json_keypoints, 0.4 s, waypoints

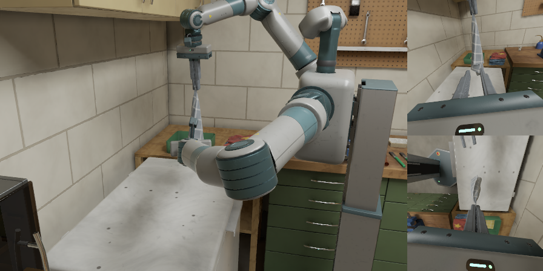R 536 21 442, 1 -17 -99, 100 6 0, 2. L 467 209 268, 41 -88 -23, -90 -43 4, 29. Base. Camera -35 1243 665, 38 -87 -30, -91 -40 1
{"right": {"points": [535.0, 41.4, 560.7, 525.0, 20.3, 442.5, 546.8, 21.7, 442.4]}, "left": {"points": [418.2, 314.5, 296.5, 445.2, 198.1, 269.5, 489.4, 219.2, 267.4]}, "base": [0.0, 0.0, 0.000]}

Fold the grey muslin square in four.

{"right": {"points": [534.9, 38.2, 560.8, 533.2, 15.6, 442.6, 551.9, 22.7, 442.6]}, "left": {"points": [418.5, 291.1, 289.5, 442.9, 173.2, 267.0, 487.4, 193.4, 262.7]}, "base": [0.0, -0.1, 0.000]}
